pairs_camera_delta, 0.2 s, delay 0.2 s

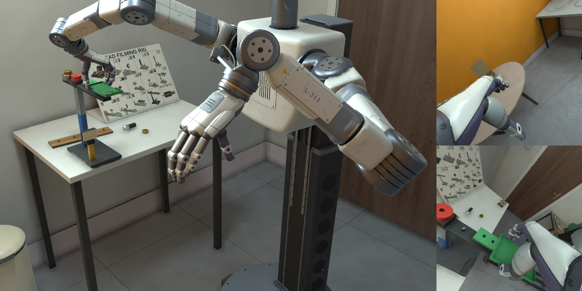R -413 -214 1610, 1 89 45, 74 -31 60, 60, tips 15 9 125, 24 83 125, 6 84 125, -10 43 55, -22 42 50. L -28 33 850, 0 90 45, 84 -24 48, 96, tips 15 12 123, 21 -106 124, 4 -106 125, -13 -107 122, -28 -104 102. Base. Camera 841, 0 -90 -45

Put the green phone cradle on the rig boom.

R: position x=+1 y=+7 z=+3 rotation rx=-0.5 ry=-0.5 rz=-0.1 grip=-15 thumb thumb_x=+2 thumb_y=+26 thumb_z=-3 index index_x=-1 index_y=-13 index_z=-1 middle middle_x=+0 middle_y=-12 middle_z=-2 ring ring_x=+0 ring_y=+0 ring_z=+0 little little_x=+0 little_y=+0 little_z=+0 | L: position x=+0 y=+0 z=+0 | base forward=+0 left=+0 turn_left=+0.0
